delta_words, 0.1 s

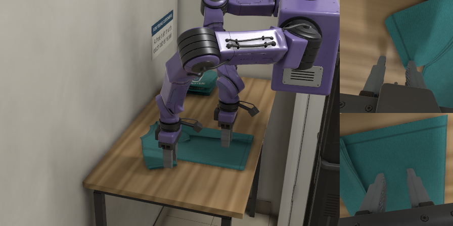R 202 790 1379, 1 100 1, -30 1 -96, 36. L 9 809 1277, 1 100 3, 30 -3 95, 36. Base. Camera 842, 0 45 90, 100 -1 0

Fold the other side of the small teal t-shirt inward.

R right 22 down 12 near 44 tipaway 0 L left 30 down 2 away 8 tipnear 1 tipleft 1 B500500500
